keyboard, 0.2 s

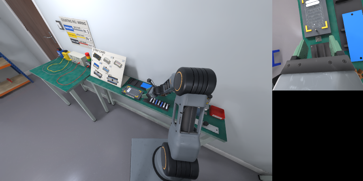R 86 596 505, -64 67 37, 50 0 87, 64. Base. Camera 667, 0 74 67, 100 0 0

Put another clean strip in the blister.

> d25 f11 s14
